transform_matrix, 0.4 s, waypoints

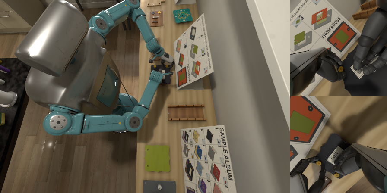R 398 240 881, -5 92 -39, 2 -39 -92, 6, tips 15 37 124, 21 57 125, 4 58 126. L 439 303 863, 1 0 -100, -100 -3 -1, 23, tips 15 -27 124, 24 -66 125, 7 -66 125. Base. Camera 439 -230 1718, -12 30 -95, 98 20 -6
right matrix: 0.999 0.020 -0.046 0.398 0.050 -0.393 0.918 0.240 0.001 -0.919 -0.393 0.881; gripper: 0.006; thumb: 0.015 0.037 0.124; index: 0.021 0.057 0.125; middle: 0.004 0.058 0.126
left matrix: 0.026 -1.000 0.008 0.439 -1.000 -0.026 -0.001 0.303 0.001 -0.007 -1.000 0.863; gripper: 0.023; thumb: 0.015 -0.027 0.124; index: 0.024 -0.066 0.125; middle: 0.007 -0.066 0.125
base: 0.000 0.000 0.000

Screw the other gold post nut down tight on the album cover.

right matrix: 0.999 0.020 -0.044 0.399 0.048 -0.373 0.927 0.238 0.002 -0.928 -0.373 0.868; gripper: 0.014; thumb: 0.015 0.036 0.125; middle: 0.004 0.073 0.128
left matrix: 0.023 -1.000 0.005 0.438 -1.000 -0.023 -0.001 0.304 0.001 -0.005 -1.000 0.863; gripper: 0.015; thumb: 0.015 -0.031 0.124; index: 0.024 -0.061 0.125; middle: 0.007 -0.060 0.125
